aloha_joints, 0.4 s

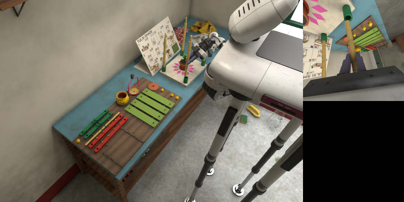R joints 116 72 -84 103 -60 83 109, 548 -312 220, 42 64 -65, -83 55 0, 16. Torso joints 682. Base. Camera 53 775 1189, 38 -52 -76, -81 -59 -1
[2.026, 1.251, -1.461, 1.790, -1.040, 1.456, 1.900, 0.15, 0.682, 0.000, 0.000, 0.000]

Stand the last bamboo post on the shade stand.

[2.041, 1.247, -1.466, 1.798, -1.042, 1.459, 1.893, 0.00, 0.682, 0.000, 0.000, 0.000]
